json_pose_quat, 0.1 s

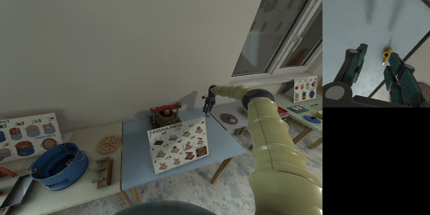R 932 -604 95, -2 2 -100, 43 -90 -2, 46. Base. Camera 137 -14 779, 79 -11 -60, -14 -99 0
{"arm": {"position": [0.932, -0.604, 0.095], "rotation": [0.010, -0.976, -0.219, 0.007], "gripper": 0.046}, "base": [0.000, 0.000, 0.000]}

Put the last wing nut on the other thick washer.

{"arm": {"position": [0.934, -0.626, 0.083], "rotation": [0.005, -0.982, -0.191, 0.004]}}
